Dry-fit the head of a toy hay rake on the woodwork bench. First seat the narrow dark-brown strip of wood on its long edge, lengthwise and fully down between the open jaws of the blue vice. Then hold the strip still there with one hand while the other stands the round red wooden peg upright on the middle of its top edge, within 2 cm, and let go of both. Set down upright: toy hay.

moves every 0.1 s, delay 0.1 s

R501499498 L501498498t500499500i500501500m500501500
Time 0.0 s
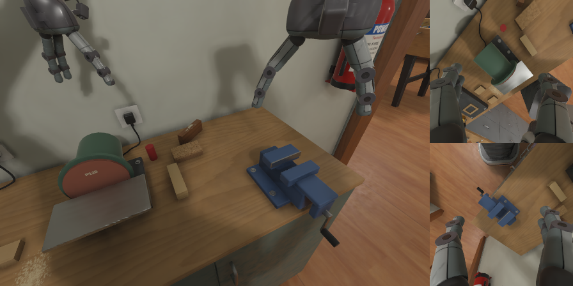C539 R533535316500600500407500536126t500425646i512574647m488574647e593494245 L422531356500600500593500465126t500575645i512426647m488426647e383497273

R502499499500499500500t500506500i500494500m500494500 L502500500t500494500i500506500m500506500
R503501501501497500500t500512500i500489500m500489500 L504504503501501500500t500488500i500512500m500512500
R505504503501493500500t500511500i500489500m500489500 L509510508503501499500t500488500i500512500m500512500
R508506505501488500500t500509499i500490499m500490499 L514517513504502498500t500490500i500511500m500511500
R510508508502485500500t500507500i500489500m500489500 L517522517505503498500t500493500i500511500m500511500
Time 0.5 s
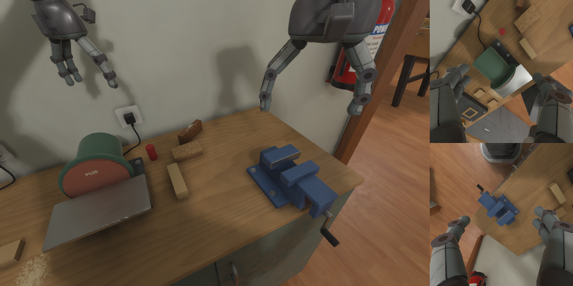C539 R535536317500600501403500526106t500438646i512561647m488561647e595496246 L426536360501600503593500463105t500562646i512440647m488440647e383498275

R512510510502483499500t500506500i500489500m500489500 L519526520505503498500t500495500i500511500m500511500
R512511509502482499500t500506500i500488500m500488500 L519526521506503498500t500495500i500511500m500511500
R512510509502482500500t500506500i500489500m500489500 L519526521506503497500t500494500i500511500m500511500
R512510509502482500500t500507500i500489500m500489500 L520526520506503497500t500493500i500511500m500511500
R512510509503482500500t500508500i500488500m500488500 L520527520506503497500t500492500i500512500m500512500
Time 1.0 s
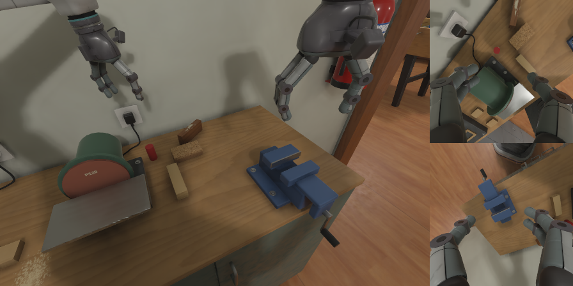C539 R541543323500600504400500493080t500447646i512544647m488544647e599501248 L436551372506599512591500458079t500553646i512456647m488456647e385501283

R512510509503483501500t500509500i500489500m500489500 L520526521506503497500t500491500i500510500m500510500
R512510509502483501500t500509500i500495500m500495500 L519526521506503497500t500491500i500505500m500505500
R512510509502482500500t500509500i500496500m500496500 L519526521506503497500t500491500i500503500m500503500
R511510509502482500500t500509500 L520526521506503497500t500491500
R512510509502483501500t500503499i500496499m500496499 L519526521506503497500t500498499i500504499m500504499
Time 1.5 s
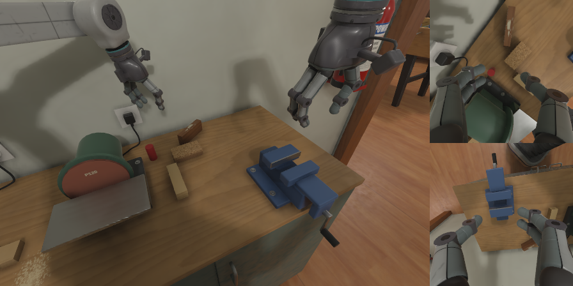C539 R546549329497600508408500461057t500460646i512534647m488534647e604507250 L446566384512597521588500453057t500540646i512465647m488465647e389505291

R512510509502483501500t500513498i500489498m500489498 L519526520506503497500t500488498i500512498m500512498
R513510510502482501500t500503500i500501500m500501500 L519527520505503497500t500499500i500501500m500501500
R512510510502482501500t500509499i500496500m500496500 L518528519505503497500t500490498i500504499m500504499
R512510509502482501500t500497501i500505501m500505501 L515531516505503497500t500502501i500494501m500494501
R512510509502483501500 L512533512504502498500
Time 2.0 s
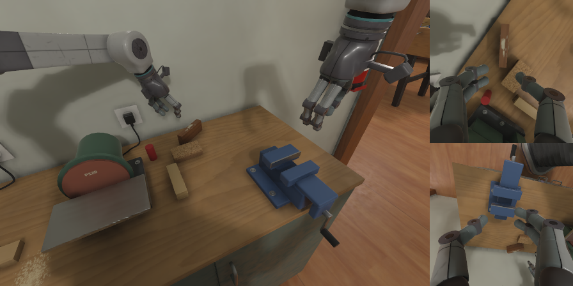C539 R552555335492599509426500433043t500469645i512530646m488530646e607513252 L456582396518594529585500448043t500531645i512471646m488471646e394510300

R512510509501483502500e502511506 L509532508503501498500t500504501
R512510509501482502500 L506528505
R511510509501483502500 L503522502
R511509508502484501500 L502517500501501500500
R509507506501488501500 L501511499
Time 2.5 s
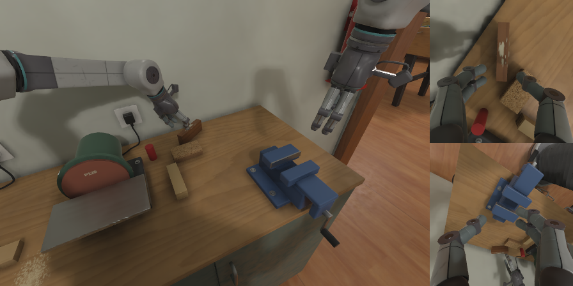C539 R558560340487599507448499415051t500465646i512533647m488533647e609518253 L459596399520593531585500447052t500535646i512466647m488466647e396515304

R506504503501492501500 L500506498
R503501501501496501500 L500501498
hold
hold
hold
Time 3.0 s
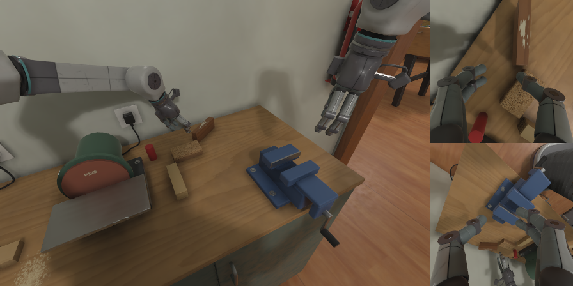C539 R560562342485599507457500410051t500465646i512533647m488533647e610521254 L459599399520593531584500446052t500535646i512466647m488466647e396516305

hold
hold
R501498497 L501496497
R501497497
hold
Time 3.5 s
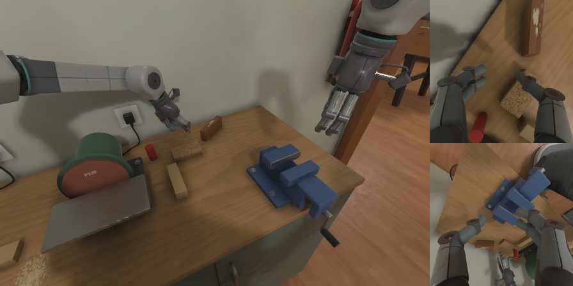C539 R560562342485599507457500410051t500465646i512533647m488533647e610521254 L459599399520593531584500446052t500535646i512466647m488466647e396516305

hold
hold
L501493499
L504487499
L514482501
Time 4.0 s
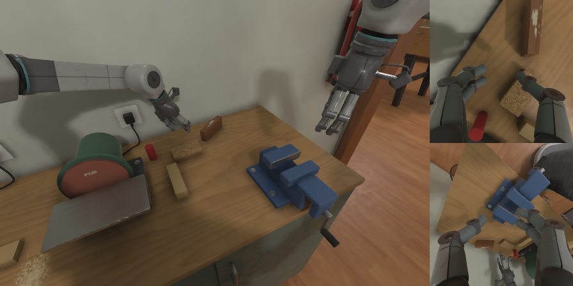C539 R560562342485599507457500410051t500465646i512533647m488533647e610521254 L459597399520593531584500446052t500535646i512466647m488466647e396515305

L525482503500499500500
R501499498 L536487506e528499515
L541496507e527511520
L537505507e523516519
L528511505501499500500e520518518
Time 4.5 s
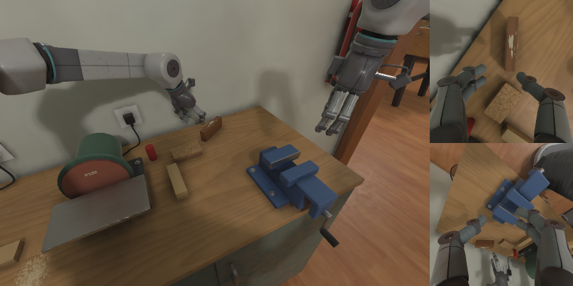C539 R560562342485599507457500410051t500465646i512533647m488533647e610521254 L476594403520593531585500447052t500535646i512466647m488466647e407516312

L518512502e512515512
L508513499e507513509
L503509498
L501504498
hold
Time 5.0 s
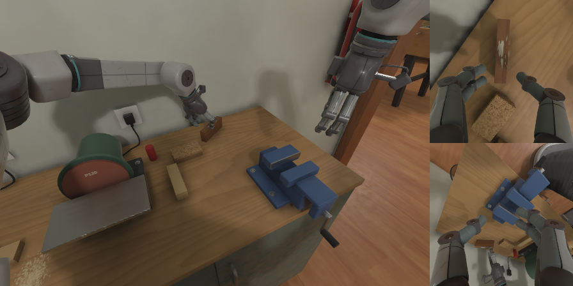C539 R560562342485599507457500410051t500465646i512533647m488533647e610521254 L482600404520593532585500448052t500535646i512466647m488466647e410521315

L500499499
hold
hold
L500502498t500497500i500503500m500503500
L500507498500501500500t500495500i500505500m500505500
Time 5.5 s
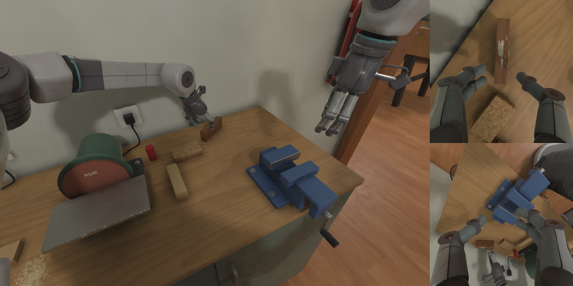C539 R560562342485599507457500410051t500465646i512533647m488533647e610521254 L481601404520593532585500448051t500535646i512467647m488467647e410521315

L499512499t500495500i500505500m500505500
L499514499t500495500i500505500m500505500
L499512499499500500500t500492498i500506499m500506499
L499505499t500498500i500502500m500502500
L500501498t500493499i500506499m500506499
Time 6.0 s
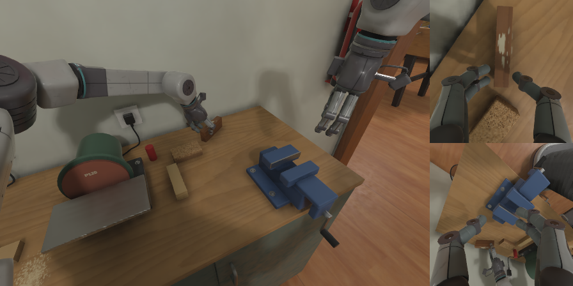C539 R560562342485599507457500410051t500465646i512533647m488533647e610521254 L481607404520593531585499447035t500526645i512474646m488474646e410524316

Lt500502501i500499500m500499500
Li500499500m500499500
Lt500498500i500502500m500502500
L500498499t500495500i500509500m500509500
Li500510500m500510500
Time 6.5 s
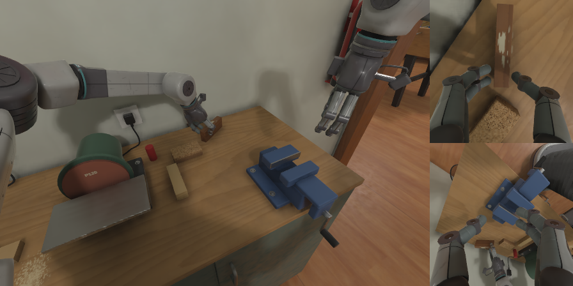C539 R560562342485599507457500410051t500465646i512533647m488533647e610521254 L481607404520593531585499447033t500525645i512476646m488476646e410524316

Lt500495500i500504500m500504500
Lt500495500i500504500m500504500
Lt500489496i500507497m500507497
Lt500479490i500517493m500517493
Lt500472485i500522490m500522490
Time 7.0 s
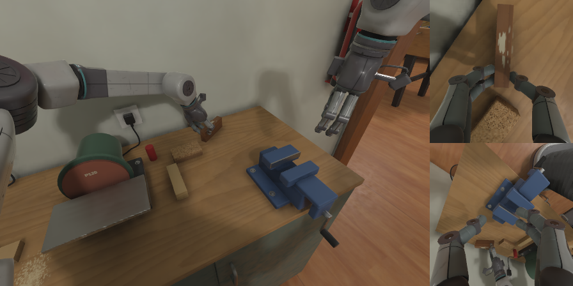C539 R560562342485599507457500410051t500465646i512533647m488533647e610521254 L481607404520593531585499447020t500520645i512483646m488483646e410524316

R500499498500499500500t500501500i500499500m500499500 Lt500474487i500521491m500521491
R501499499500498500500t500505499i500497499m500497499 L500495498t500473487i500522491m500522491
R501499499500497500500t500502500i500499500m500499500 L500491498t500473486i500523490m500523490
R502499500500495500500t500505499i500497499m500497499 L501483498
R503499500500492501500t500499500i500500501m500500501 L503475496501501500500
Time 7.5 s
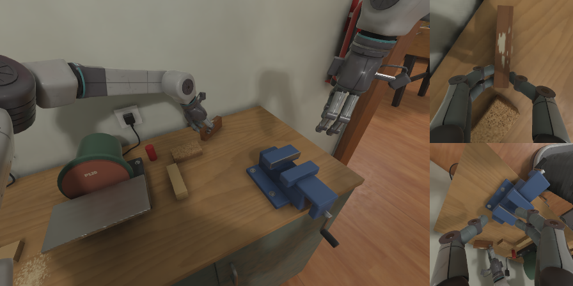C539 R560563342484599506462500408046t500468645i512531646m488531646e610521255 L481605403520593531585499447019t500519644i512483646m488483646e410523316

R504500501501490501500t500499500 L509468487501503500500
R504500501501489501500 L516469476500506500500
R504500500500489501500 L523471467500508500500
R504501501500488501500 L528473461500509500500
R504501502501489501500 L530474460500509500500e502490495
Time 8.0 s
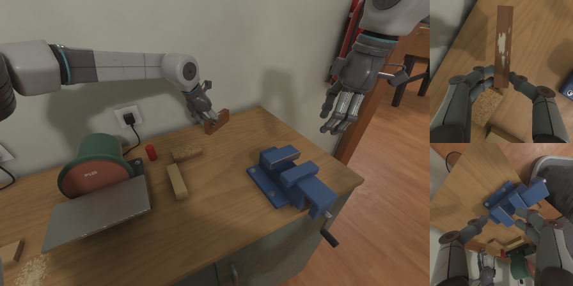C539 R562563344482598503479499402047t500468645i512532647m488532647e609523256 L489591393523593529579500439019t500519644i512483646m488483646e408516312

R503501502501489501500 L530475459500509500500e500497498
R504500501500489501500 L528476459500509500500e500497498
R503500501500489501500 L528475460500509500500
R503500501500489502500 L529476459500510500500
R504500501500489502500 L530479458499510500500e508496501
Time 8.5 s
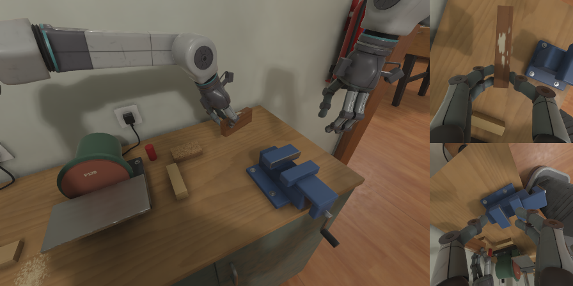C539 R563564345479598499502500400047t500468645i512532647m488532647e608526258 L506577369528593525566500425019t500519644i512483646m488483646e408509308

R504500502500489501500 L530484458499510500500e509502505
R503501502500488501500 L531488457500510499500e512499504
R503501502500489501500 L532493456500510499500e516496503
R504500501501489501500 L531495456500510500500e516502507
R503500501500489501500 L530497457500510500500e517505509
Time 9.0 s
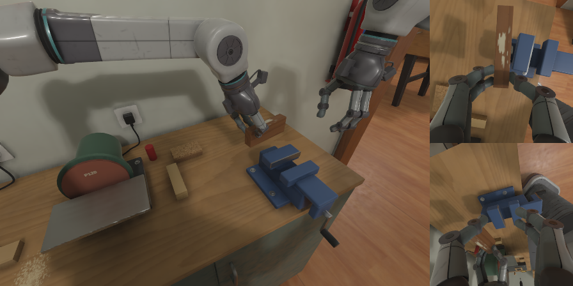C539 R565565347477597495523500403047t500468645i512532647m488532647e605528261 L523572346532593519551500414019t500519644i512483646m488483646e414508309

R503500501500489501500 L527499462500509499500
R503500502500490501500 L521503470500507499500
R503500501500491501500 L514506479500505500500e512508508
R501500500500493500500 L507506489e507513510
R500500500500496500500 L502505496
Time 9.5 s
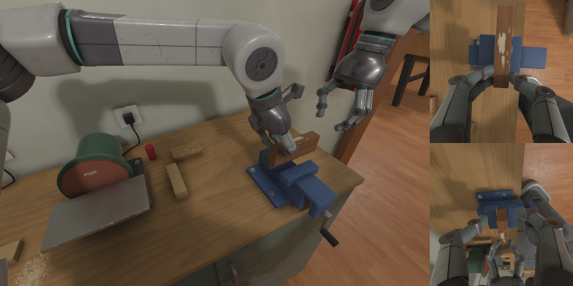C539 R567565348477597490540500408047t500468645i512532647m488532647e602529264 L533575333534593515541500409019t500519644i512483646m488483646e420510312

R500498499500498500500
L499500498
hold
hold
L500498499
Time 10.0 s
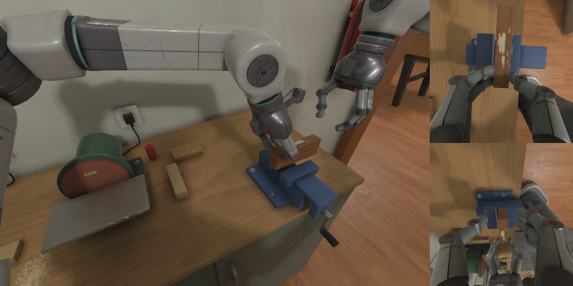C539 R567565348477597489541500409047t500468645i512532647m488532647e601529264 L533576333534593515541500409019t500519644i512483646m488483646e420510312

hold
R499499499 Lt500474487
hold
R499499498
R499499498
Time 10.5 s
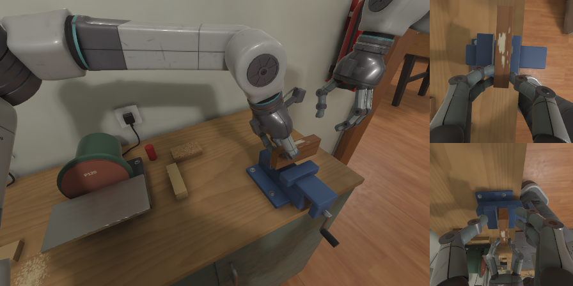C539 R567566349477597490541500409047t500468645i512532647m488532647e601529264 L533576333534593515541500409019t500519644i512483646m488483646e420510312

hold
hold
L499501500501500499500
L498504500502500498500
L497509500502500498500
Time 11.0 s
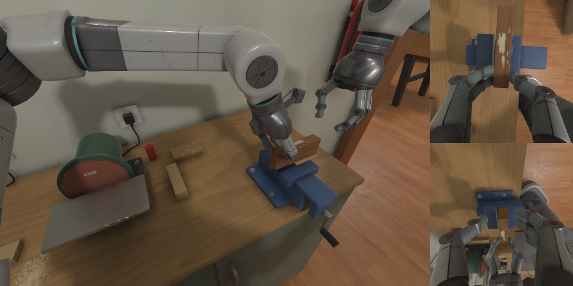C539 R567566349477597490541500409047t500468645i512532647m488532647e601529264 L533576333535592516541500409019t500519644i512483646m488483646e420510312

L498513500
L499515500
L500515499501500500500
L500511498
L499507498
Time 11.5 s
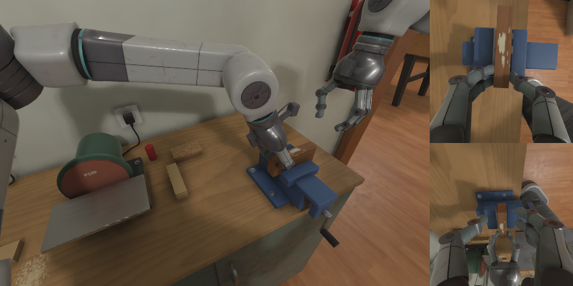C539 R567566349477597489541500409047t500468645i512532647m488532647e601529264 L532585333536592518541501409019t500519644i512483646m488483646e419512313

L499503499
L500502499
hold
hold
hold
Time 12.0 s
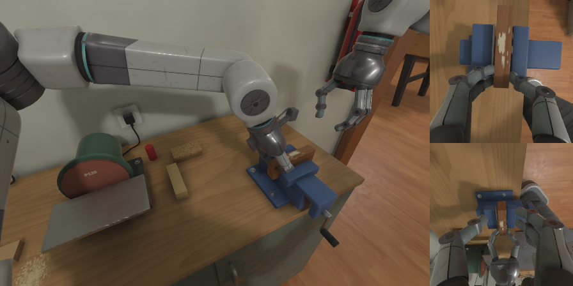C539 R567566349477597490541500409047t500468645i512532647m488532647e601529264 L532586333536592518541502409019t500519644i512483646m488483646e420512314

L500500499t500480491i500518493m500518493
Lt500493498i500506498m500506498
Lt500501500i500499500m500499500
Lt500501500
Lt500501500i500498500m500498500
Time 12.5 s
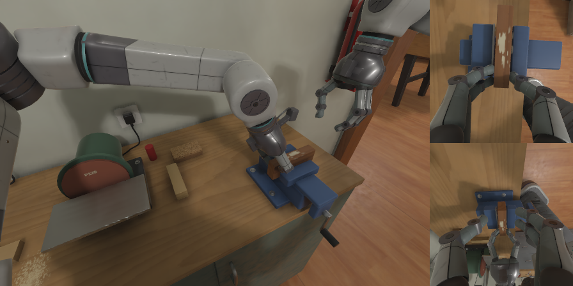C539 R567566349477597490541500409047t500468645i512532647m488532647e601529265 L532586333536592518541502409023t500521645i512481646m488481646e420512314

Lt500502500i500498500m500498500
Lt500506500i500494500m500494500
Lt500507500i500494500m500492500
Lt500504500m500491500
Lm500493500
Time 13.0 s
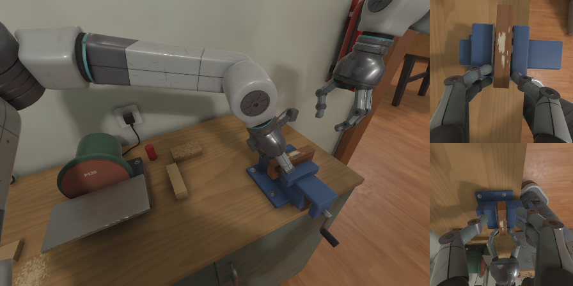C539 R567566349477597490541500409047t500468645i512532647m488532647e601529264 L532587333536592518541502409036t500527645i512475646m488474646e420512314

Rt500502500i500498499m500498499 L500497499t500503501i500496501m500492501
R498500498t500503500i500496499m500496499 L500491499t500508500i500492500m500489500
R496503497t500501500i500498499m500498499 L499484499500499500500m500493500
R493507495 L494474501500497499500t500505500m500498500e493498497
R491511493i500501500m500501500 L487469504500494499500m500502500
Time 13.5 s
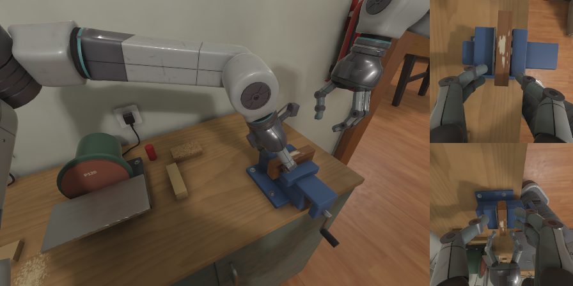C539 R565568348477597489541500409042t500469645i512529646m488529646e602530264 L531580334536592518543501410052t500534645i512467646m488464646e418511312

R488513493500501500500 L477480508501488498500
R487514493 L469494512502483498500
R487515493 L465501514502482498500
R488515493 L464502515501481498500e476502491
R489516493 L464502515502481498500e477504492
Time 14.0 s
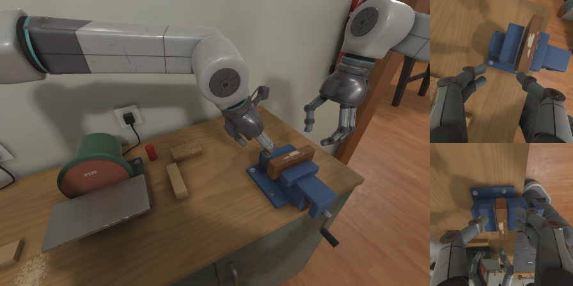C539 R559575345477597490541500409043t500469645i512530646m488530646e605532263 L517576340533590529564501423052t500535645i512466646m488466646e408509307

R490517493 L465502514502481498500
R493516495 L466502513502482498500
R495514496 L465502514502481499500
R497510497 L465502514503481499500
R498507498 L465501514503481499500e486505492
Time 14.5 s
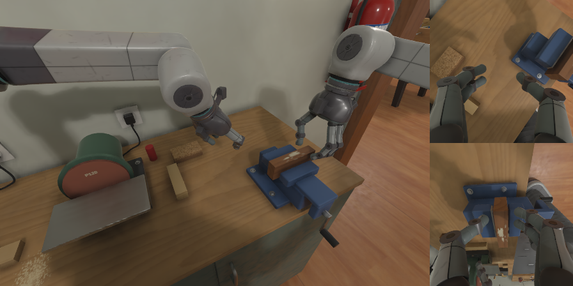C539 R555585343477597490541500409043t500469645i512530646m488530646e607536263 L496579350523587544588500453052t500535645i512466646m488466646e393510300

R499504498 L465501514503481499500e487507494
R499502498 L466502514503482500500
L467501514503482500500
L466501514503481500500
L466501515503481500500
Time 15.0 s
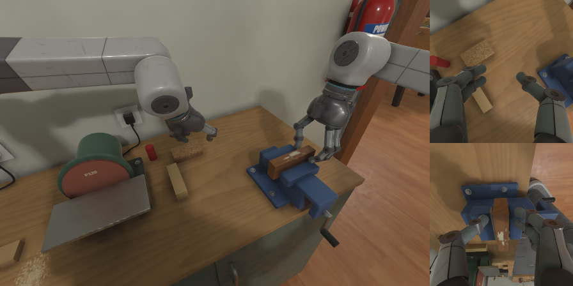C539 R555586343477597490541500409043t500469645i512530646m488530646e607537263 L477580358507584553599500486052t500535645i512466646m488466646e386513295

L465502515503481500500
L466502514503481500500
L466501515503481500500e497504500
L467501515503481501500e499504502
L465502515503481502500
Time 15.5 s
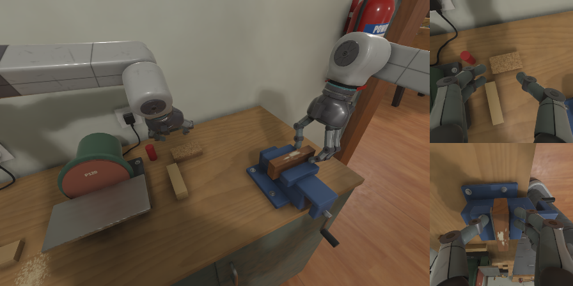C539 R555586343477597490541500409043t500469645i512530646m488530646e607537263 L460581366490582557598499518052t500535645i512466646m488466646e382515293

L466502514503481502500
L467501514503481501500
L467503515503482501500
L467508514503482502500
L472519512503485502500
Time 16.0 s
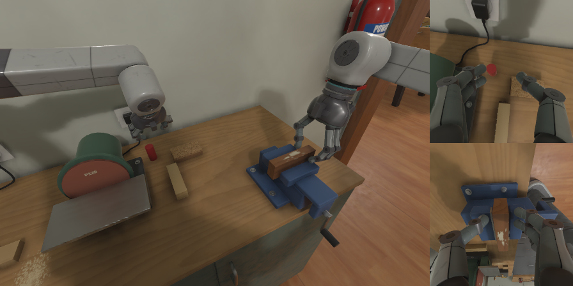C539 R555586343477597490541500409043t500469645i512530646m488530646e607537263 L441584375469578554586499551052t500535645i512466646m488466646e381516293

L479529509502488501500e508507513
L488529505501493501500e508508513
L495523501
L499513498
R501498498 L501506498500500500500
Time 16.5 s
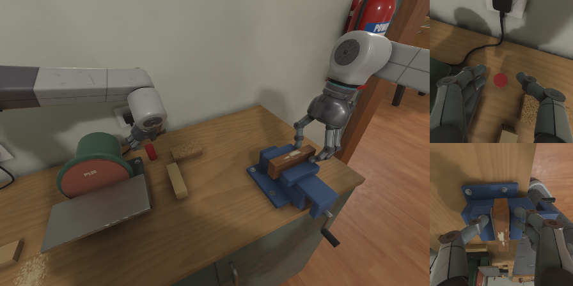C539 R555586343477597490541500409043t500469645i512530646m488530646e607537263 L432598378460577550578500563052t500535645i512466646m488466646e384518297

hold
hold
hold
hold
hold
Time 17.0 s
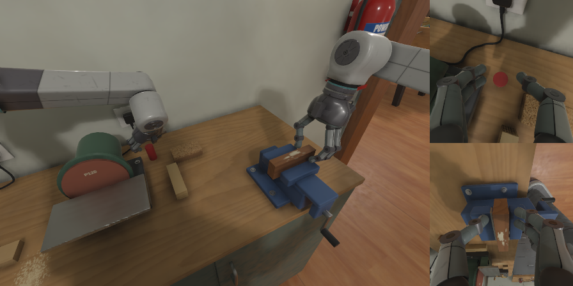C539 R555586343477597490541500409043t500469645i512530646m488530646e607537263 L432599378460577550578500563052t500535645i512466646m488466646e384518298

hold
R501498498
hold
hold
hold
